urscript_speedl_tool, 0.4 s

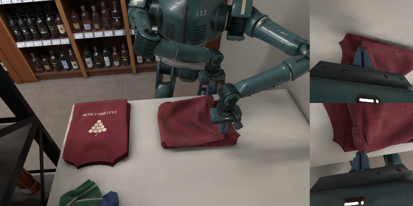R 216 791 784, 3 100 0, -100 3 -6, 4. L 232 788 560, 5 100 -1, -100 5 -5, 4. Base. Camera 1678, -4 73 68, 100 6 0

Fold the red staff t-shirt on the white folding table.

speedl(in_tool([0.002, -0.044, 0.022, 0.03, 0.02, 0.00]), a=5) # right
rq_move(250) # right
speedl(in_tool([0.004, -0.038, 0.022, 0.00, -0.02, 0.00]), a=5) # left
rq_move(252) # left
set_base([0.000, 0.000, 0.000])
